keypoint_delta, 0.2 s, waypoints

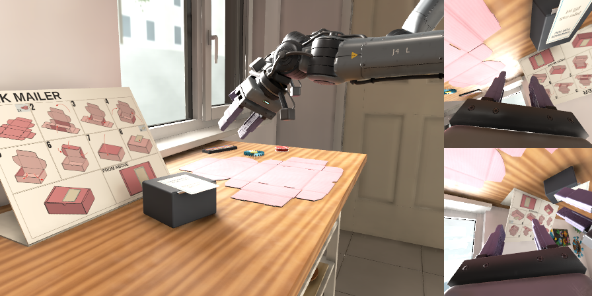R 42 56 939, -76 64 -9, 20 9 -98, 58. L 28 118 821, -59 74 34, -78 -41 -47, 50. Base. Camera 1034, 0 20 98, 100 0 0

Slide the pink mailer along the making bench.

R507516501486487477506495483 L546514517491486509490496502 B500500500
